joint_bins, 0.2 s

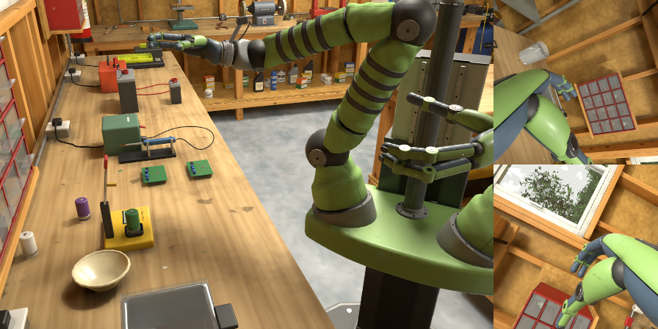R joints 97 -52 15 143 131 53 -32, 333 -549 480, 98 -10 16, -11 -99 3, 72, tips 15 -6 145, 23 81 144, 6 79 144. L joints -18 -6 -2 123 92 31 -15, 508 16 452, 2 -100 6, -96 -1 27, 118, tips 15 27 141, 23 -110 144, 6 -110 144. Torso joints 422. Camera 1118 104 680, -78 -44 -45, -49 87 -1

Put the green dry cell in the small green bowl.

133 126 150 121 141 94 143 136 128 131 129 128 126 128 128 127 128 128 128 128 128 128 128 128 255 128 128 128 128 128 128 128 128 128 128
